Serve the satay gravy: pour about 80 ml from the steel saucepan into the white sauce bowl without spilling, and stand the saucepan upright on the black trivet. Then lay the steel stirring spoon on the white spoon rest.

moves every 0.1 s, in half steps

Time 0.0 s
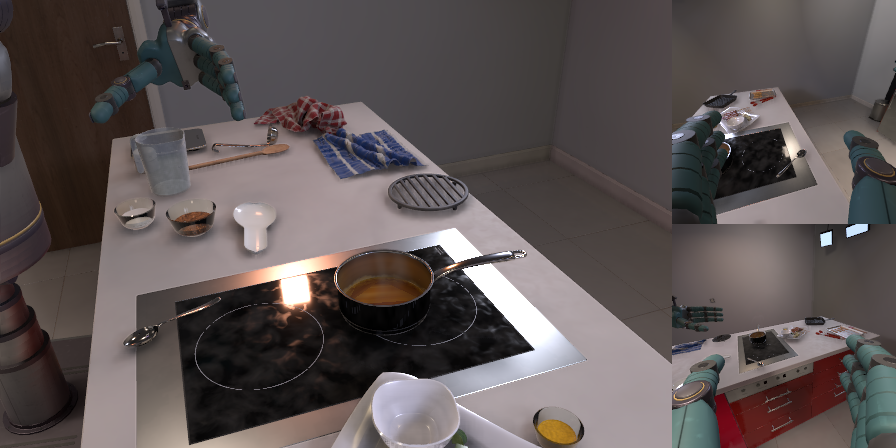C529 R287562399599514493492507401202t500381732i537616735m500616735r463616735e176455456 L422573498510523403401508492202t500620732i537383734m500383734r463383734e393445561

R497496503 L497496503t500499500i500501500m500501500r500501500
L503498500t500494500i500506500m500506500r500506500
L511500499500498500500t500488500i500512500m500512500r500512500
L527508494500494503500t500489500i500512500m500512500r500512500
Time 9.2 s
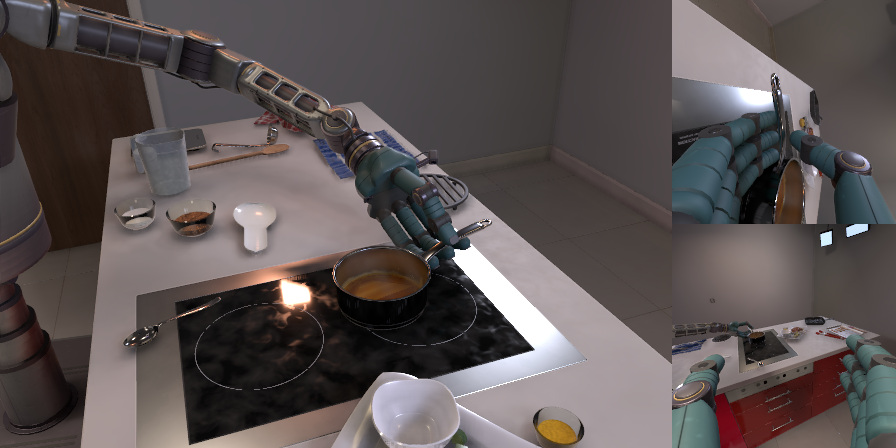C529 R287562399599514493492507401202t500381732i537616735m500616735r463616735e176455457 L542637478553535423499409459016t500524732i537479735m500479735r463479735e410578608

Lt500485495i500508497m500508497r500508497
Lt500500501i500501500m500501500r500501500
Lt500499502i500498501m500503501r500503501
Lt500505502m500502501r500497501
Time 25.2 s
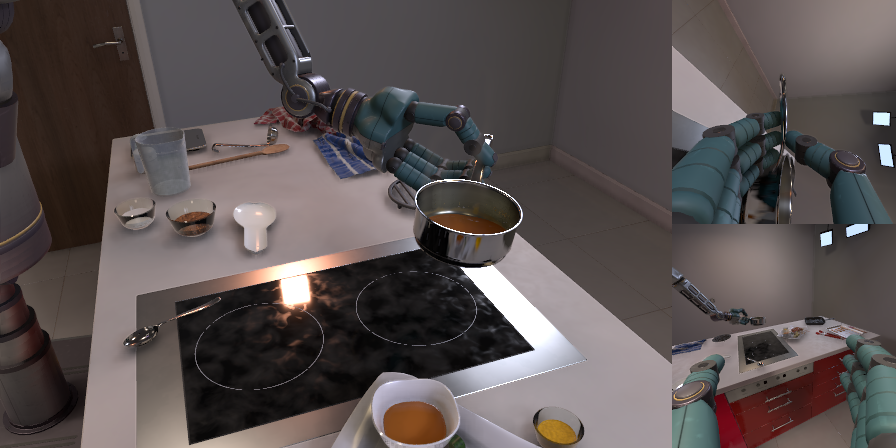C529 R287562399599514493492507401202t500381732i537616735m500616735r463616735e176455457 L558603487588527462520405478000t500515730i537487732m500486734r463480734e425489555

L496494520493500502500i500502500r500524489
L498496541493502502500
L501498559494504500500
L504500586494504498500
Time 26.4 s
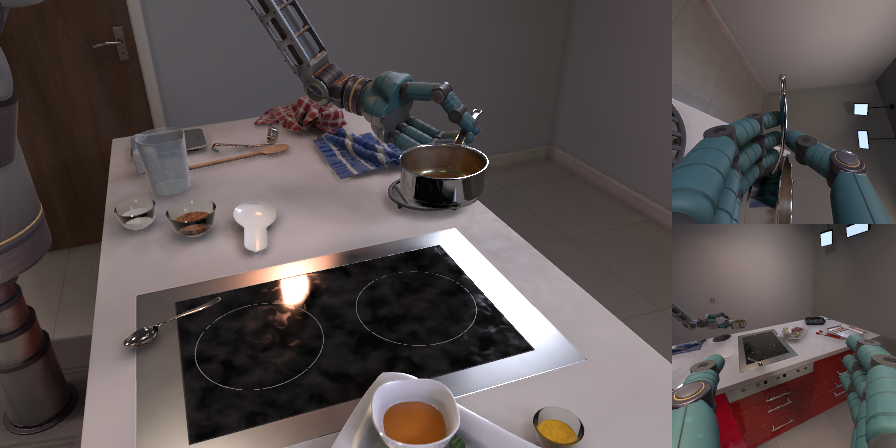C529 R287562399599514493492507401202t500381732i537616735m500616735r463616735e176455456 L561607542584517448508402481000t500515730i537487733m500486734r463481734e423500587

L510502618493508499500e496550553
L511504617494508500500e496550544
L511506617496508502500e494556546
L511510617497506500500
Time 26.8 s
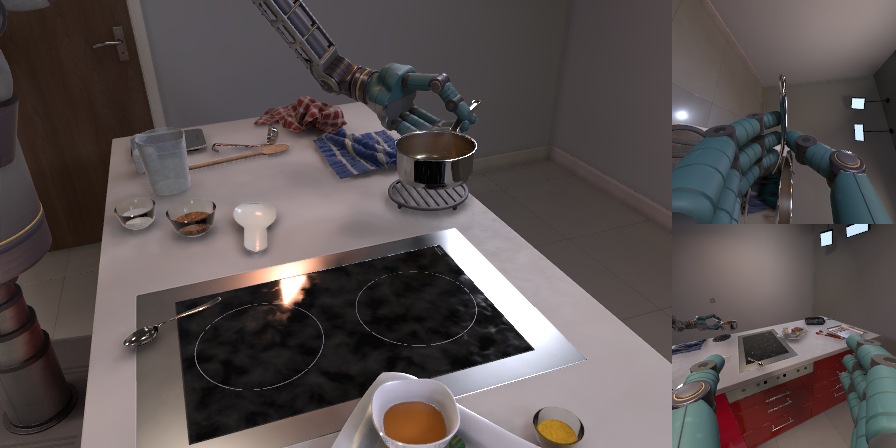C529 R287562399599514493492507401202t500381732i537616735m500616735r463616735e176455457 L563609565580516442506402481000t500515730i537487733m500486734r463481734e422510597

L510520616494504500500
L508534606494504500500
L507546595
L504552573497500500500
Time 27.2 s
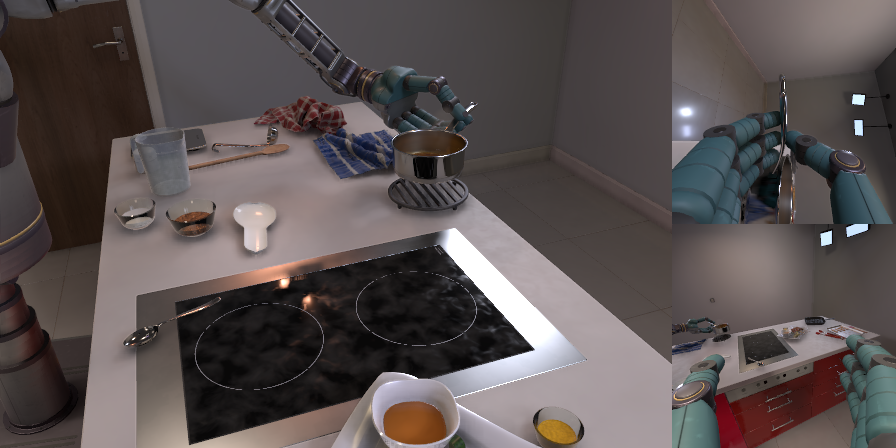C529 R287562399599514493492507401202t500381732i537616735m500616735r463616735e176455457 L565618586576516438505402481000t500515730i537487733m500486734r463481734e421528605

L502548552
L500534530
L498520517494494500500
L499504507
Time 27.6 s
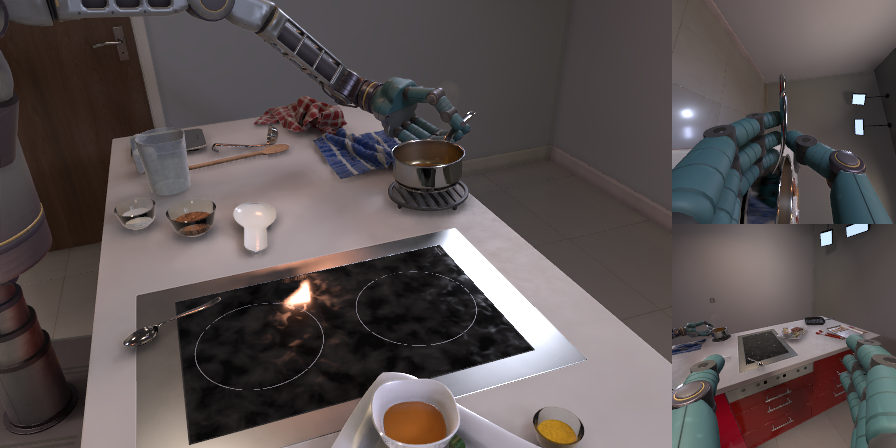C529 R287562399599514493492507401202t500381732i537616735m500616735r463616735e176455457 L565626591576515437504402481000t500515730i537487733m500486734r463481734e420542607

L497498503
hold
hold
L497500500498498506500
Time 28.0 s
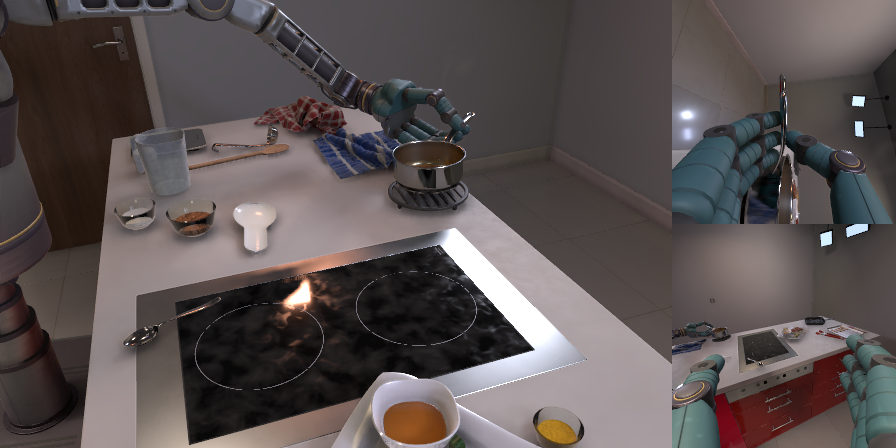C529 R287562399599514493492507401202t500381732i537616735m500616735r463616735e176455456 L565626592578515439504402481000t500515730i537487733m500486734r463481734e419542607

L499508499
L498514496500500506500
L499514499
L499508501500500503500
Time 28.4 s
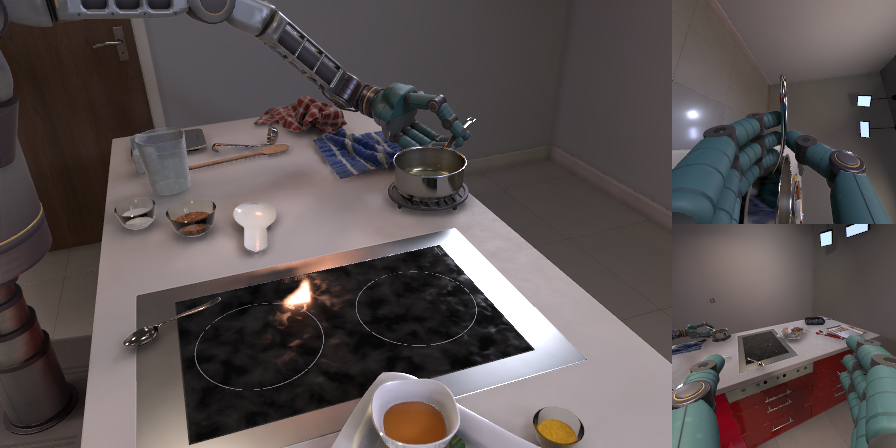C529 R287562399599514493492507401202t500381732i537616735m500616735r463616735e176455457 L566630591577518439506403478000t500515730i537487733m500486734r463481734e420544606

L496506502499500504500i500501499r500525488
L494502500500500503500
L494498500506500500500t500487495i500501500m500508497r500519492
L497496500510500498500t500496498i500501500m500503499r500506498
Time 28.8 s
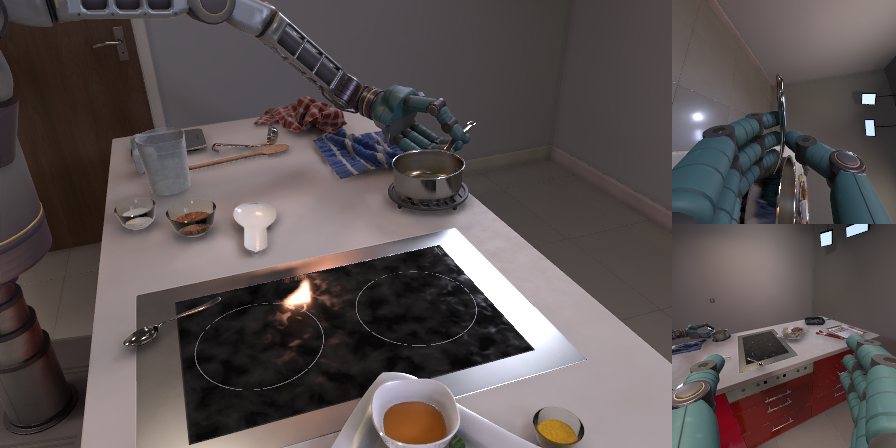C529 R287562399599514493492507401202t500381732i537616735m500616735r463616735e176455457 L566632591577520440505403475001t500515730i537486734m500486734r463481733e420544606

L497494500511500499500t500501500i500501500m500499500r500499501
L496496502507500501500t500502500i500501499r500497501
L496496502504500501500t500502500i500500499m500499500r500497500
L496496502506500502500t500502500i500500499m500498500r500496500
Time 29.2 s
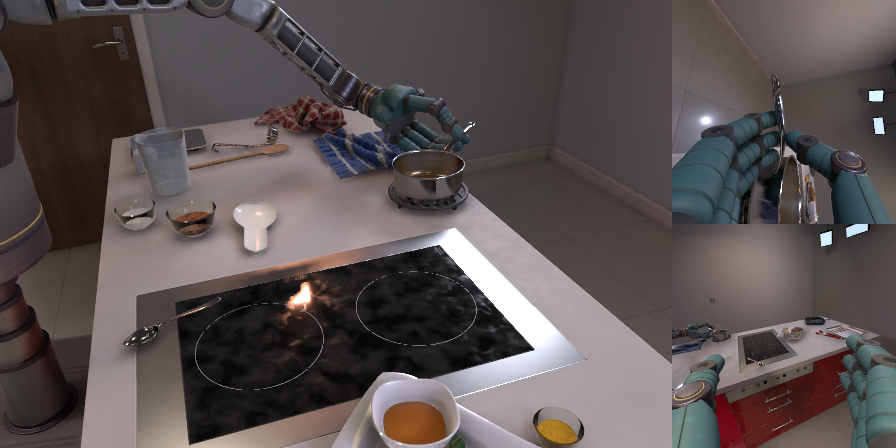C529 R287562399599514493492507401202t500381732i537616735m500616735r463616735e176455456 L565632591578523441505405469005t500517730i537483734m500484735r463479734e421540605

L497494500506500505500t500507500i500495499m500493499r500494500
L497492500508502509500t500509501i500492500m500491500r500493501
L497494503509502514500t500508501i500491500r500496500
L499492501508500512500t500506501i500495500r500500501
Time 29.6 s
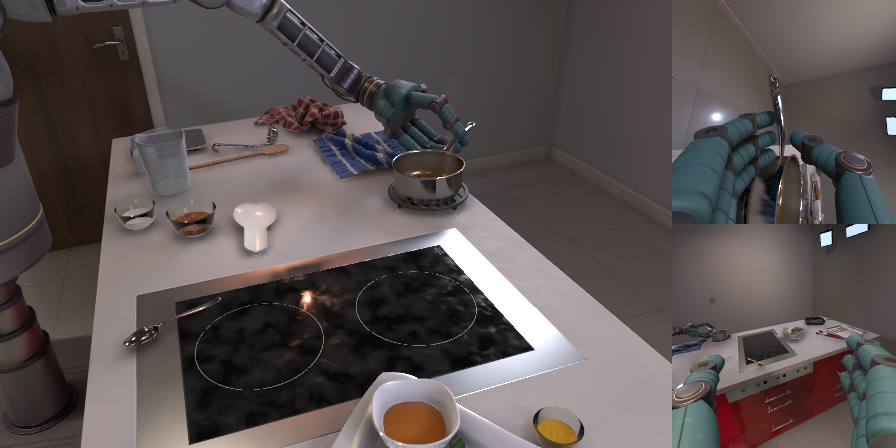C529 R287562399599514493492507401202t500381732i537616735m500616735r463616735e176455457 L566632591575531442511407464022t500526731i537474734m500475734r463473734e422535604

L499494501506500508500i500499500r500502500
L497498503503500505500
hold
hold
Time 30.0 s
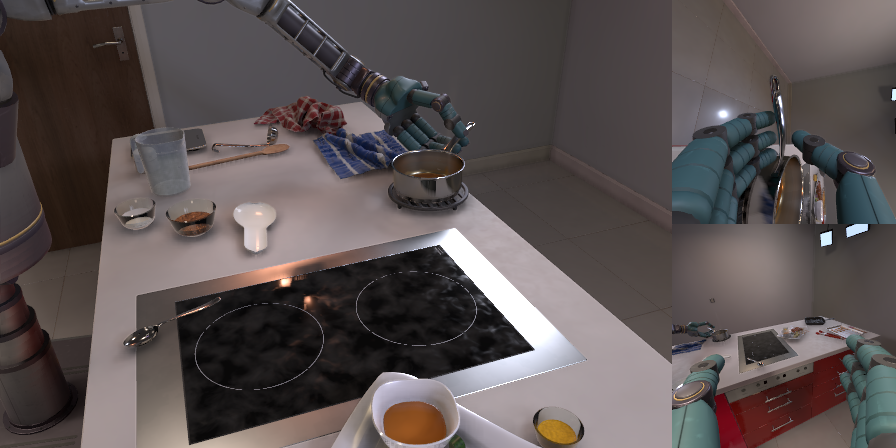C529 R287562399599514493492507401202t500381732i537616735m500616735r463616735e176455456 L566632591574535443514408462025t500528732i537474734m500475735r463474735e422532602

hold
hold
hold
L496496499
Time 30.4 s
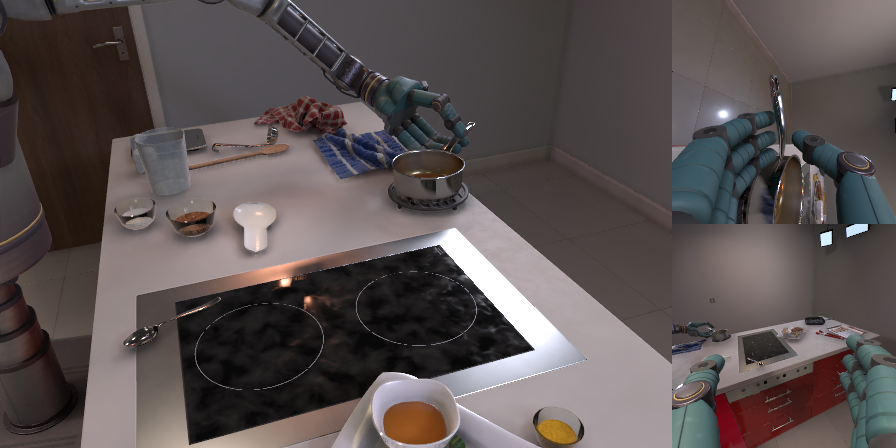C529 R287562399599514493492507401202t500381732i537616735m500616735r463616735e176455457 L566632591574535443514409462025t500528732i537474734m500475735r463474735e422532602

hold
hold
hold
L491494508t500506500i500494501m500494500r500494500
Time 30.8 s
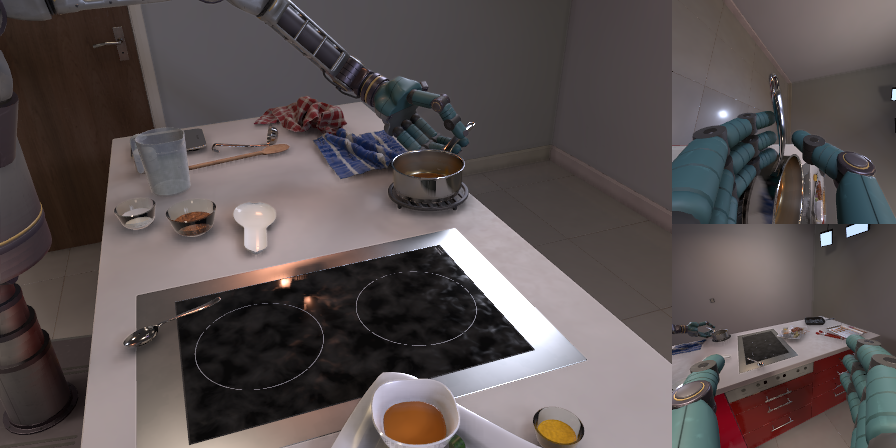C529 R287562399599514493492507401202t500381732i537616735m500616735r463616735e176455457 L565632590574535443514408462025t500528732i537474734m500474735r463474735e422531602

L481492515501500501500t500507500i500493501m500493500r500493500
L466484529506500508500t500506500m500494500
L455474535509500514500
L451456540515500522500
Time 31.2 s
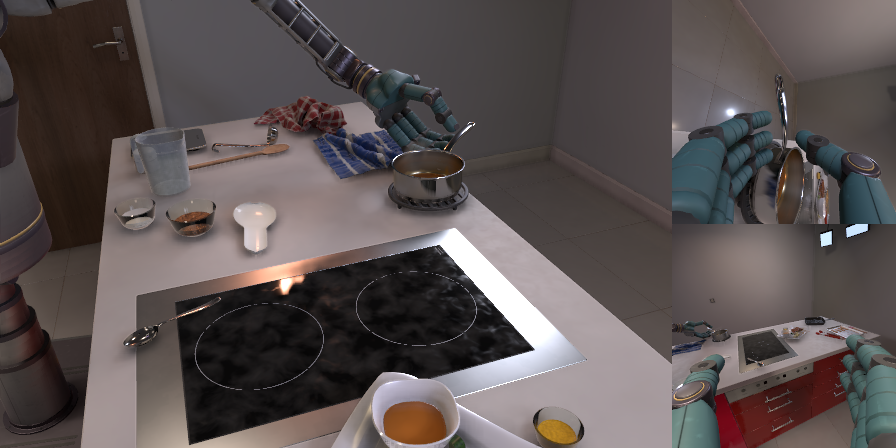C529 R287562399599514493492507401202t500381732i537616735m500616735r463616735e176455457 L560630595573540445518410459038t500535732i537468735m500468735r463468735e421522603

L453444535519502527500
L467424525520504531500
L481420515522504533500
L492412509522502533500
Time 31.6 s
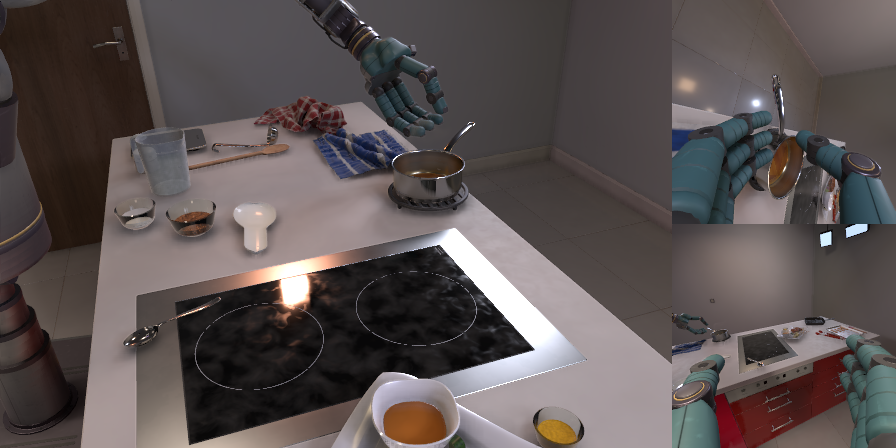C529 R287562399599514493492507401202t500381732i537616735m500616735r463616735e176455456 L552617600562562452537423447039t500535732i537467735m500467735r463467735e420501595

L494412510522502533500
L494414510519500527500
L492424509515500522500
L495444506509502514500
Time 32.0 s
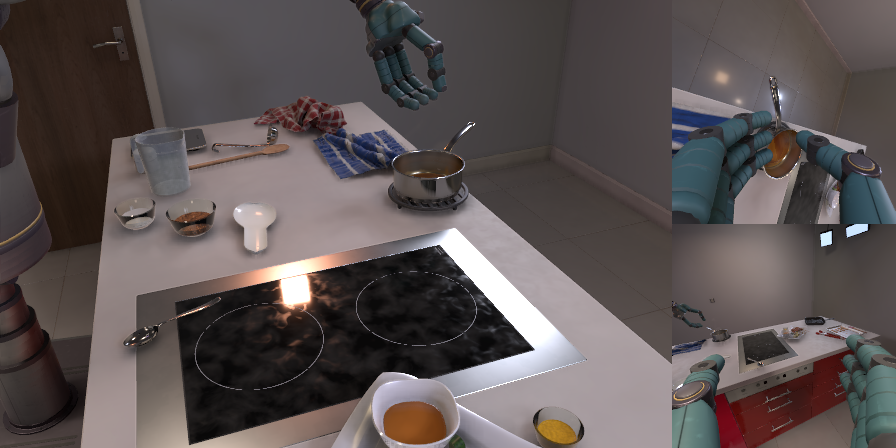C529 R287562399599514493492507401202t500381732i537616735m500616735r463616735e176455457 L550602602549577460549438440039t500535732i537467735m500467735r463467735e420490585

L496462504506502508500
hold
L499492501
hold
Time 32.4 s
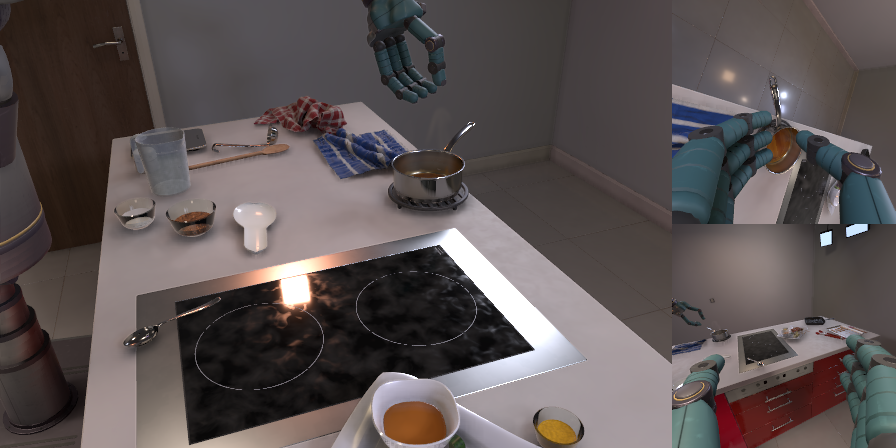C529 R287562399599514493492507401202t500381732i537616735m500616735r463616735e176455457 L550599602547579462551440438039t500535732i537467735m500467735r463467735e420488583

hold
hold
L497496500
L497496500t500504502i500493502m500496501r500493502
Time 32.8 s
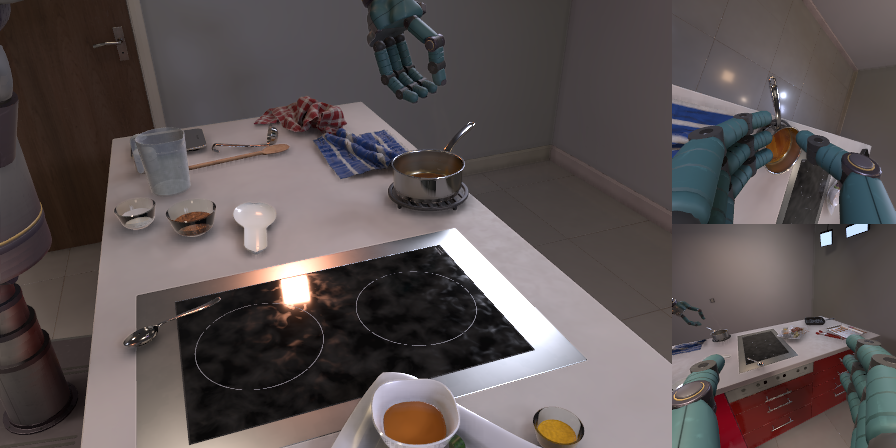C529 R287562399599514493492507401202t500381732i537616735m500616735r463616735e176455457 L550599602547579461550440438040t500535732i537467735m500467735r463467735e420488583

Lt500524507i500470505m500476506r500470505
Lt500550508i500422500m500446506r500422500
Lt500567501i500388476m500437500r500401485
Lt500560493i500418475m500443493r500415473
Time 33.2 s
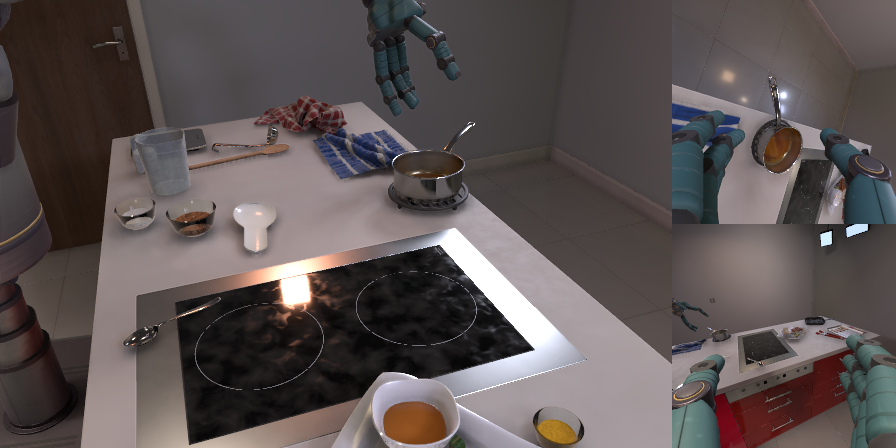C529 R287562399599514493492507401202t500381732i537616735m500616735r463616735e176455457 L550599602547579462550440438155t500591739i537368729m500407740r463375732e420488583

Lt500538492i500460480r500447472
Lt500519494i500480485
Lt500507498i500486489r500488490
L497496503t500505499i500490492
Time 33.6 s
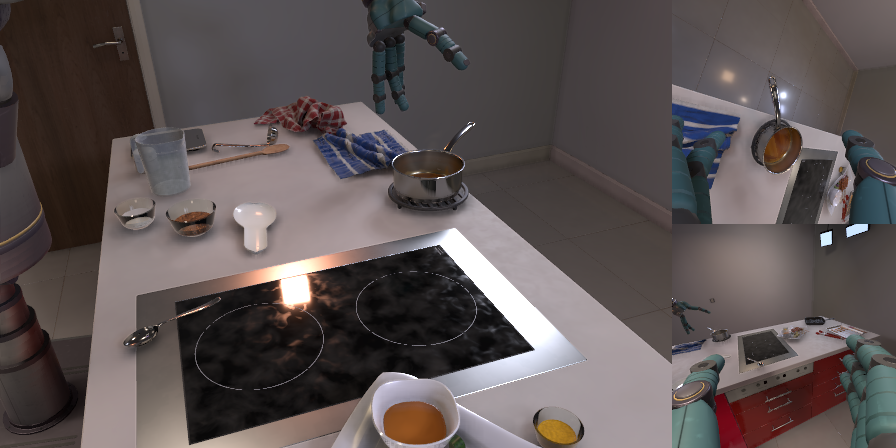C529 R287562399599514493492507401202t500381732i537616735m500616735r463616735e176455457 L550599602547579462550440438202t500617733i537338708m500384734r463338708e420488583

Lt500503499m500499500r500497497
L493496499t500489499m500506500
L487498491m500512500
L476502476501500501500t500489499m500512500
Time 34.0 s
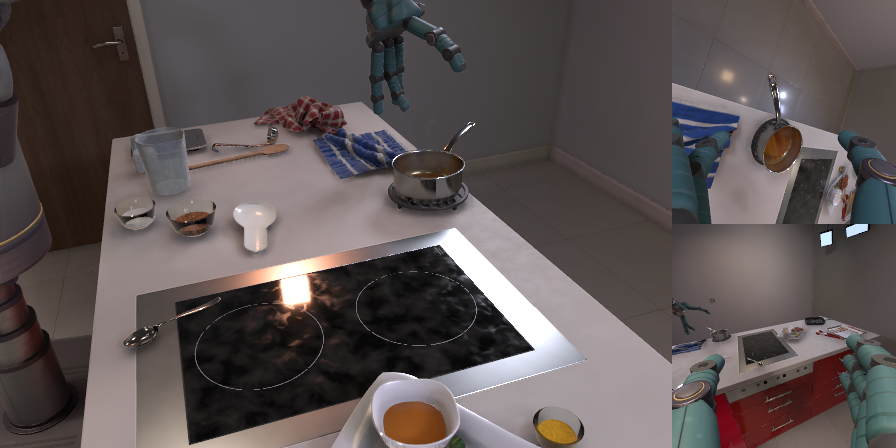C529 R287562399599514493492507401202t500381732i537616735m500616735r463616735e176455457 L549600601547579461550440438186t500608732i537336706m500394735r463336707e419487582

L461506460503500503500t500492500m500511500
L445510441503500505500t500494500m500512500
L432514426506500508500t500494500m500511500
L424516419508500509500t500494500m500511500
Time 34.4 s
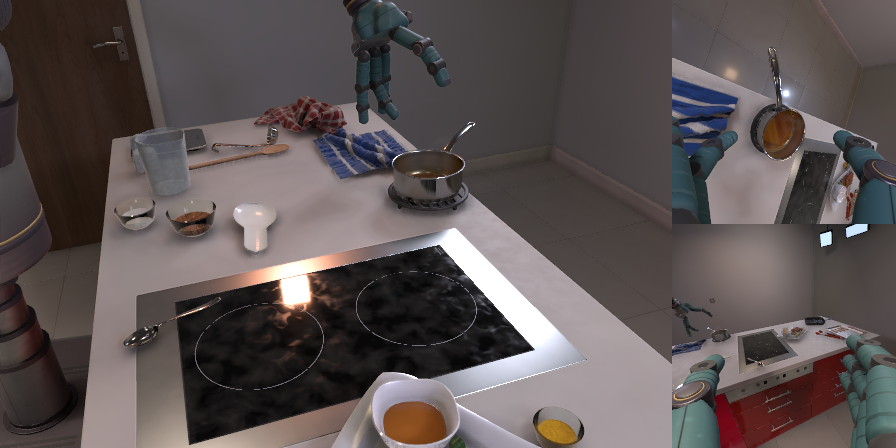C529 R287562399599514493492507401202t500381732i537616735m500616735r463616735e176455457 L538603588546581464552443437164t500600732i537336707m500408735r463336707e416476575

L421518414508500512500t500493500m500512500
L420518416508500512500t500492500m500512500
L424518414506500514500t500492500m500512500
L424518414508500515500t500492499m500512500
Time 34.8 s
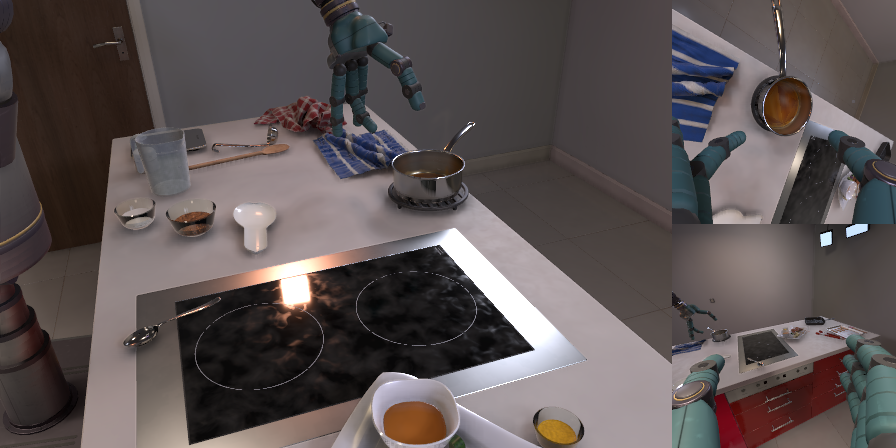C529 R287562399599514493492507401202t500381732i537616735m500616735r463616735e176455457 L523608570541586469557449435140t500591732i537336707m500423735r463336707e409463564

L424518414508500515500t500491499m500512500
L424518414509500514500t500491500m500512500
L424518414511500515500t500490500m500512500
L424518414509500516500t500490500m500512500
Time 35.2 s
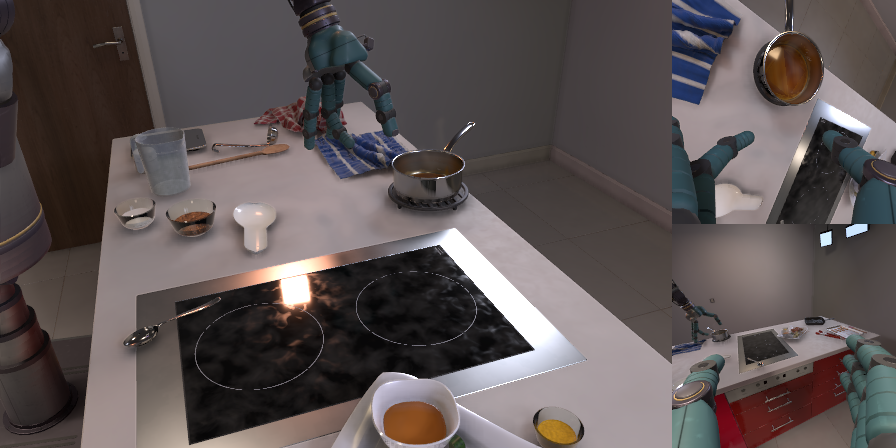C529 R287562399599514493492507401202t500381732i537616735m500616735r463616735e176455457 L508613552534591475561459432114t500581732i537336707m500438735r463336706e403454554

L425518412509500516500t500490500m500512500
L426520415509500516500t500490500m500512499
L425520412511500515500t500490500m500512491
L424518414511500515500t500489500m500512484
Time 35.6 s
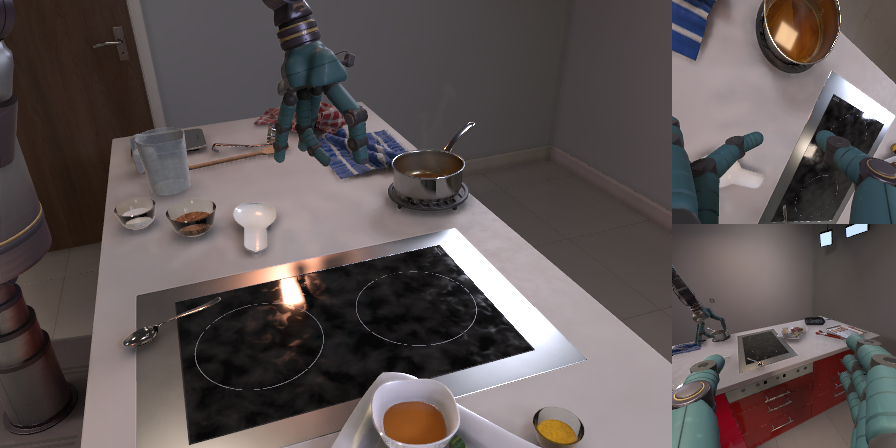C529 R287562399599514493492507401202t500381732i537616735m500616735r463616735e176455457 L492618534525595482565469431085t500569732i537336707m500455729r463336706e399450543

L425518412511500515500t500488500m500511479
L425520412511500515500t500488500m500511485
L427520414511500515500t500488500m500510493
L426520415511500515500t500488493m500510498
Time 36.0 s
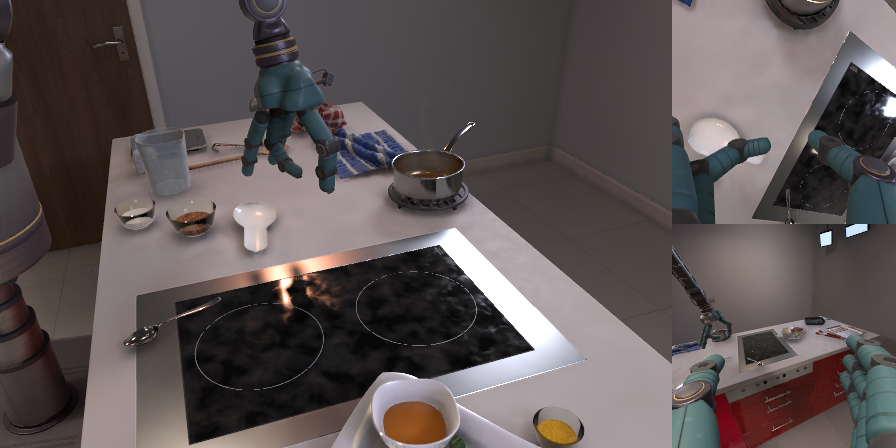C529 R287562399599514493492507401202t500381732i537616735m500616735r463616735e176455457 L477622517516598488568480429057t500555732i537336707m500469711r463336706e395449529

L427518414511498515500t500488486m500505500
L425520412512498513500t500489482m500505500
L425520412511500512500t500489482
L424522414511500512500t500490489
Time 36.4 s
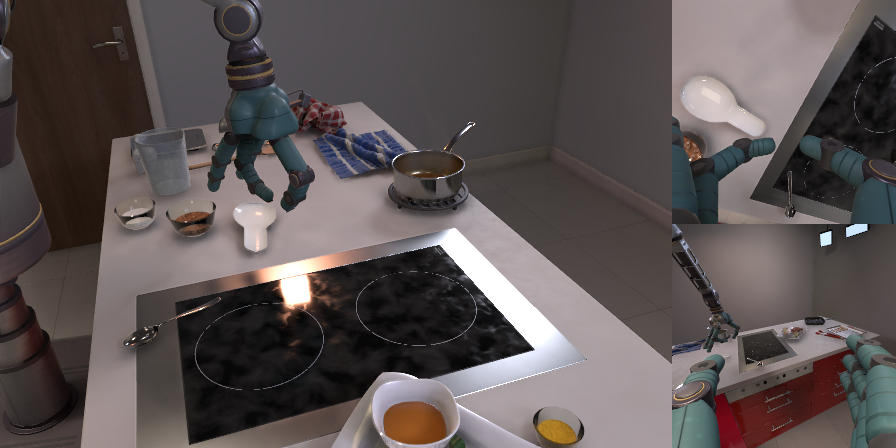C529 R287562399599514493492507401202t500381732i537616735m500616735r463616735e176455457 L464626501508599495570490429037t500540713i537336707m500475711r463336706e390450512

L426520415511500512500t500492495
L427520414509500511500t500494499
L424520414508500509500t500496501
L424520417508500509500t500496501
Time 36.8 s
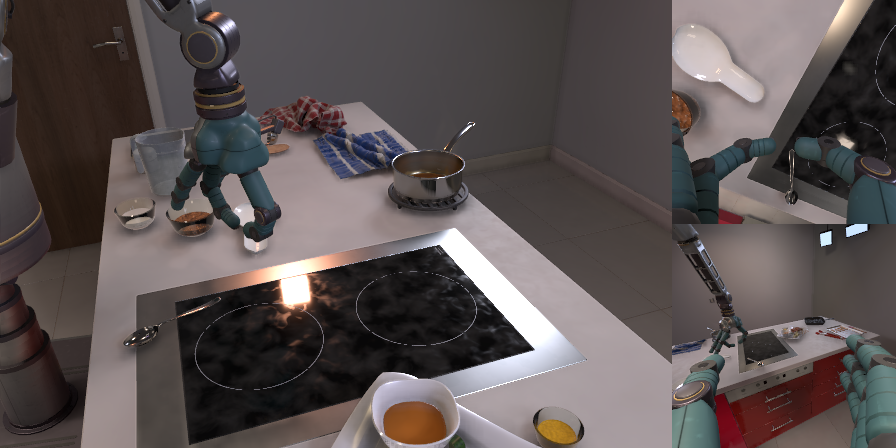C529 R287562399599514493492507401202t500381732i537616735m500616735r463616735e176455457 L449632483501600501571500430027t500531707i537336707m500475711r463336706e383454495

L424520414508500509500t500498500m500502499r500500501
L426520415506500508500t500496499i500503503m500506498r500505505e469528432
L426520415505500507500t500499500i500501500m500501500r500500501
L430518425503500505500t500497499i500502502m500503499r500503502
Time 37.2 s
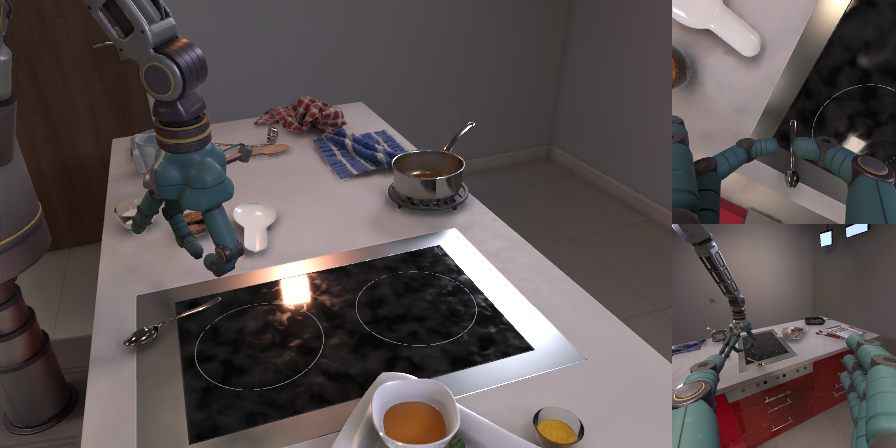C529 R287562399599514493492507401202t500381732i537616735m500616735r463616735e176454457 L432637463494600507571509430021t500528708i537340711m500479710r463337708e376459481

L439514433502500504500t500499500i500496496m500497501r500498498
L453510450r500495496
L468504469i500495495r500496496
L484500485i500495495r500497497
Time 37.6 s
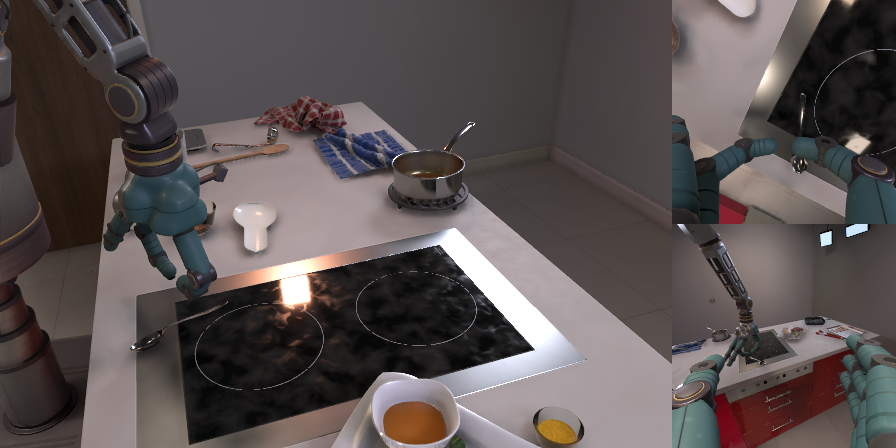C529 R287562399599514493492507401202t500381732i537616735m500616735r463616735e176454457 L424640453493599508571510431022t500527708i537340710m500476710r463338708e369462473

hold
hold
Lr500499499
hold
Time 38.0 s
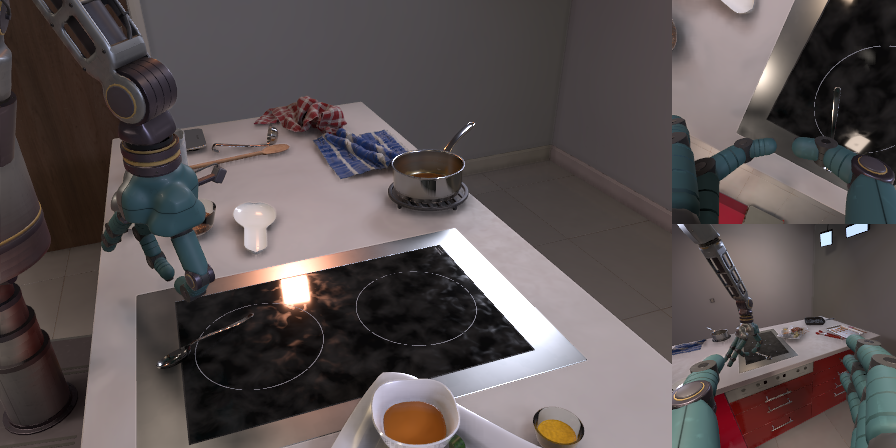C529 R287562399599514493492507401202t500381732i537616735m500616735r463616735e176454457 L423640453493599507571510430022t500527707i537340710m500476710r463336707e369462473

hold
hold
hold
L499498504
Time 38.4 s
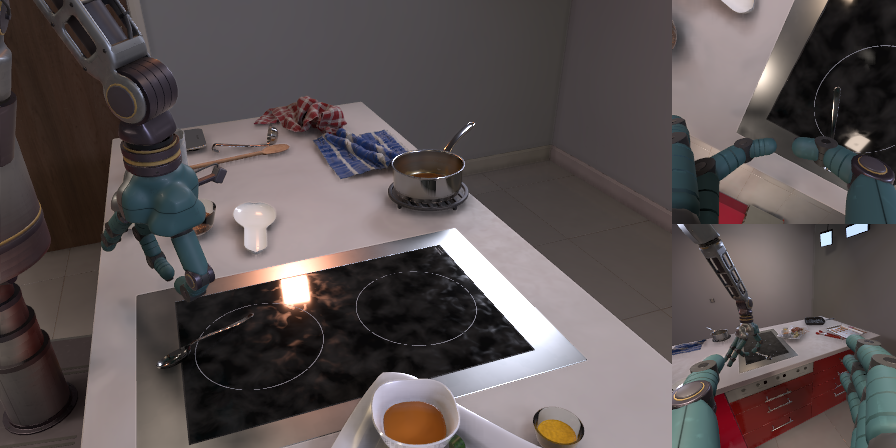C529 R287562399599514493492507401202t500381732i537616735m500616735r463616735e176454457 L423640453493599507571510430022t500527707i537340710m500476710r463336706e370462473

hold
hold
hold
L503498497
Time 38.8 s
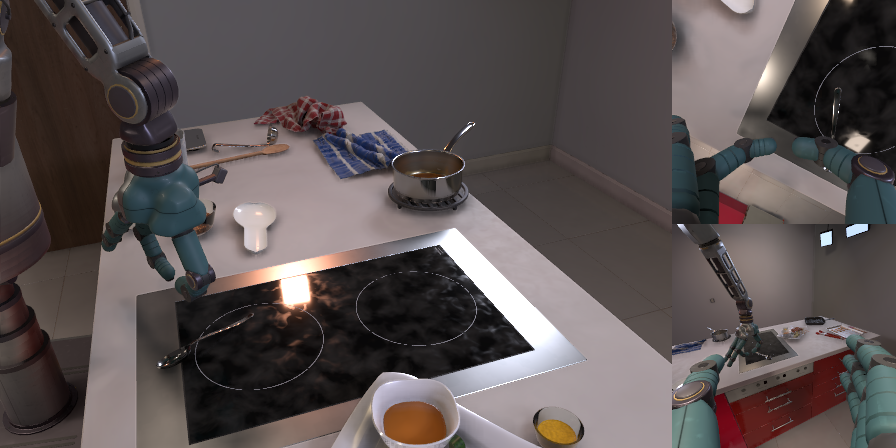C529 R287562399599514493492507401202t500381732i537616735m500616735r463616735e176454457 L424640453493599507571510430022t500527707i537340710m500476710r463336706e370462473

L511500491
L523504480
L534508471
L546512463
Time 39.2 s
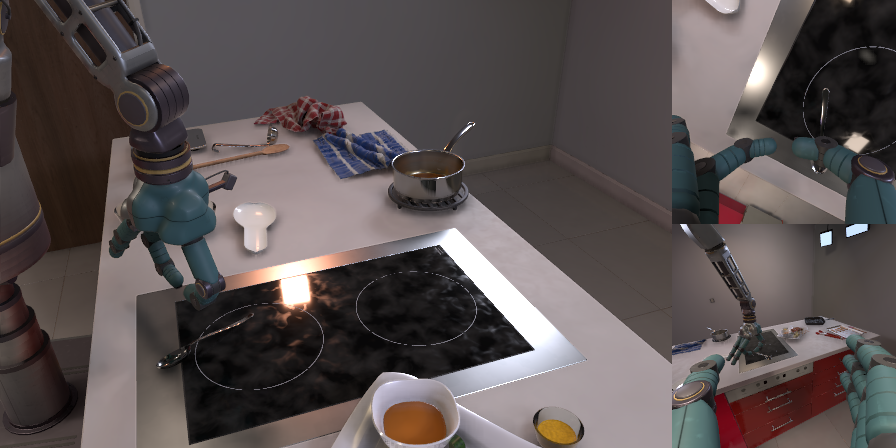C529 R287562399599514493492507401202t500381732i537616735m500616735r463616735e176454457 L429642448492599508571511430022t500527707i537340710m500476710r463336706e371466471

L550516459
L551518457
L549522460
L538530469
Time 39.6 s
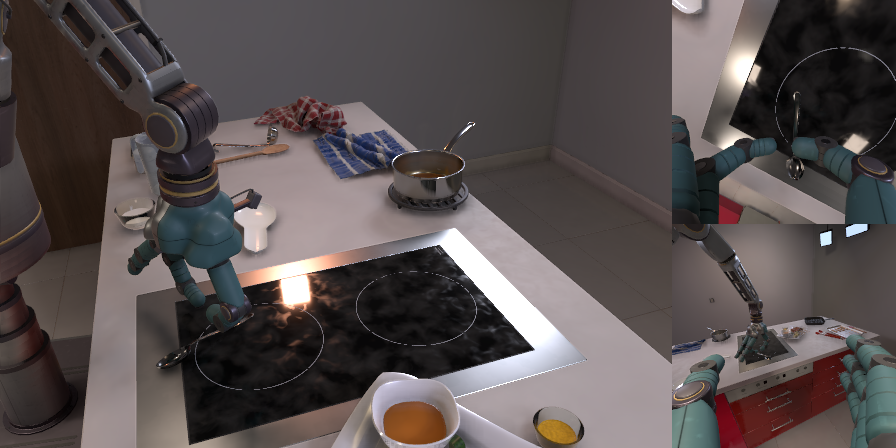C529 R287562399599514493492507401202t500381732i537616735m500616735r463616735e176454457 L440646440492599509571512431022t500527707i537340710m500476710r463336706e376477466

L524536482
L508532494
L501520499
hold
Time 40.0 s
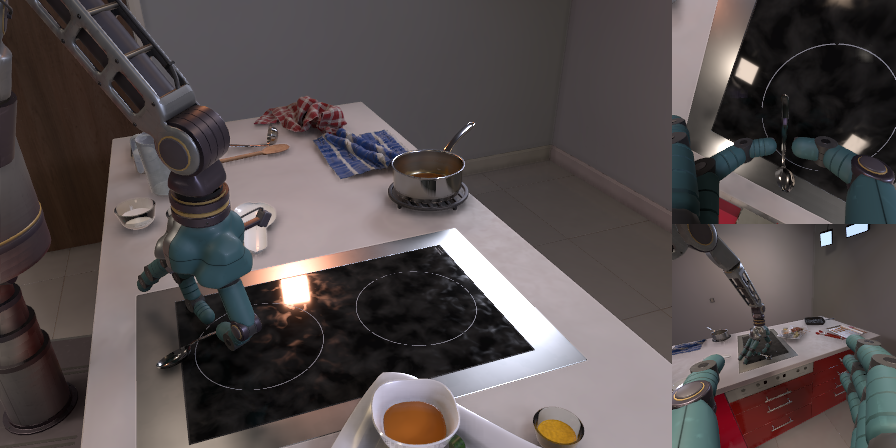C529 R287562399599514493492507401202t500381732i537616735m500616735r463616735e176454457 L442653438492599508571511430022t500527707i537340710m500476710r463336706e379484463

L497498503499500499500
hold
hold
hold
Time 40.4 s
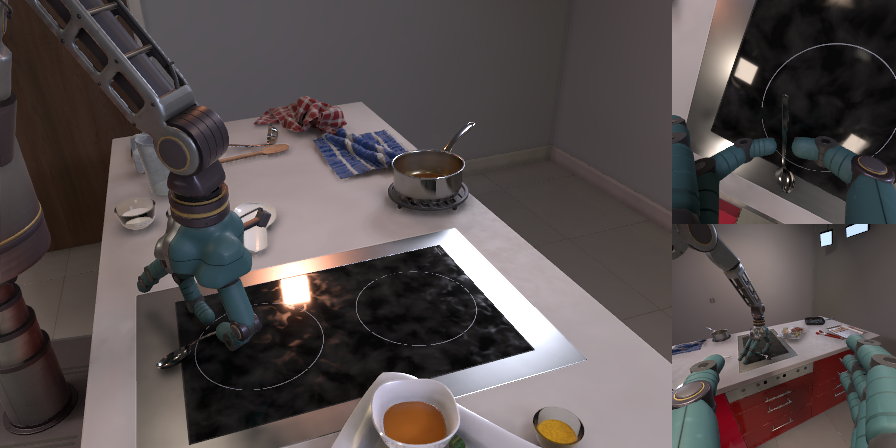C529 R287562399599514493492507401202t500381732i537616735m500616735r463616735e176454457 L442653438492599508571511430022t500527707i537340710m500476710r463336706e379484463

L497500503
L497506503
L497510503
L497508503
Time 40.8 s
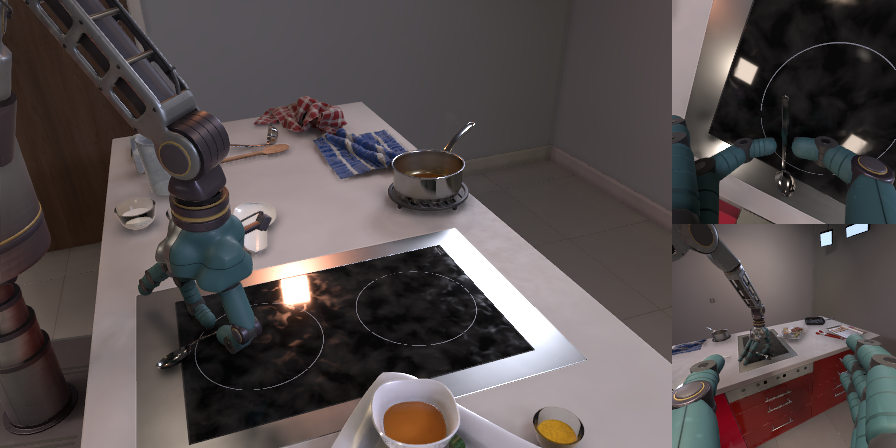C529 R287562399599514493492507401202t500381732i537616735m500616735r463616735e176454457 L442655438492599508571511430022t500527707i537340710m500476710r463336706e379485463

L496506502
L496506502
L497508500
L497494503t500500501
